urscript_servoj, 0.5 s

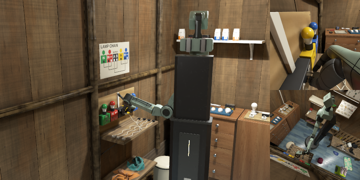R joints -83 24 82 -45 -83 113, 318 629 126, 22 55 -81, 93 -36 0, 6, tips 20 40 148, 21 77 149, 8 54 76, -13 52 67. Torso joints 736. Base. Camera -1783 -185 843, 92 32 -22, 32 -95 0
servoj([-1.4439, 0.4106, 1.4376, -0.7837, -1.4411, 1.9662])
rq_move(241)
set_thumb([0.020, 0.040, 0.148])
set_index([0.021, 0.077, 0.149])
set_middle([0.008, 0.054, 0.076])
set_ring([-0.013, 0.052, 0.067])
set_torso([0.736])
set_base([0.000, 0.000, 0.0000])

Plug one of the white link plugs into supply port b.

servoj([-1.4441, 0.4029, 1.4466, -0.7895, -1.4267, 1.9556])
rq_move(255)
set_thumb([0.021, 0.039, 0.148])
set_index([0.021, 0.078, 0.149])
set_base([0.000, 0.000, -0.0004])
